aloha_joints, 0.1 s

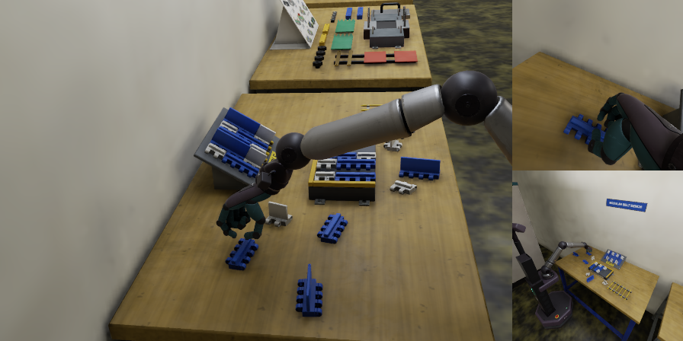R joints 11 47 6 64 7 32 1, 761 -41 42, 4 20 -98, 98 -18 0, 7, tips 17 31 106, 18 64 108, 6 43 74, -10 41 66, -22 39 59. Torso joints 531. Base. Camera 471 1023 766, 20 -87 -45, -98 -18 -8
[0.189, 0.816, 0.104, 1.116, 0.128, 0.554, 0.018, 0.08, 0.017, 0.031, 0.106, 0.018, 0.064, 0.108, 0.006, 0.043, 0.074, -0.010, 0.041, 0.066, -0.022, 0.039, 0.059, 0.531, 0.000, 0.000, 0.000]

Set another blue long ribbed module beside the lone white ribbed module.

[0.187, 0.823, 0.106, 1.115, 0.128, 0.548, 0.017, 0.08, 0.017, 0.031, 0.107, 0.018, 0.063, 0.108, 0.006, 0.044, 0.073, -0.010, 0.041, 0.065, -0.021, 0.039, 0.059, 0.531, 0.000, 0.000, 0.000]
